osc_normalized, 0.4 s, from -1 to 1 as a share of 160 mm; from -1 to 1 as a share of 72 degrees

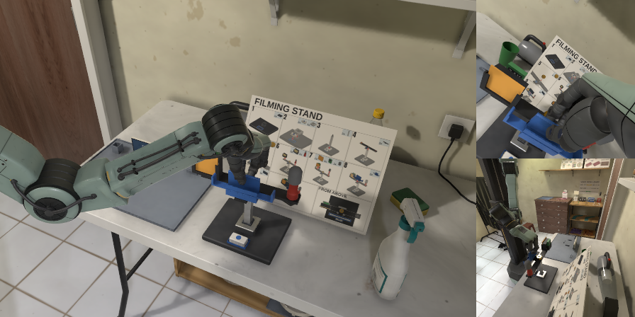R 555 -433 238, 6 1 -100, 99 10 6, 0, tips 19 47 148, 32 63 150, 6 64 149, -13 52 67. Camera -86 -783 862, 68 39 -62, 51 -86 2

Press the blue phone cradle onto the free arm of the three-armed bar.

[0.002, -0.007, 0.074, 0.000, 0.000, 0.000, 1.00, 0.000, 0.000, 0.000, 0.000, 0.000, 0.000, 0.000, 0.000, 0.000, 0.000, 0.000, 0.000]
